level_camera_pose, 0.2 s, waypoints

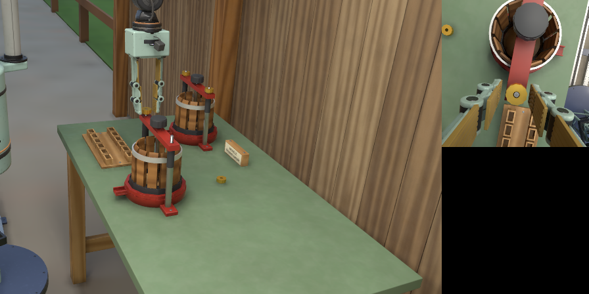R -185 569 1570, 5 100 -8, -87 0 -49, 46. Base. Camera 832, 4 40 91, 100 -9 0
R454642642505600492413500451046 B500500500

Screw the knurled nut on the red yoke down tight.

R454642642506600495430500428046
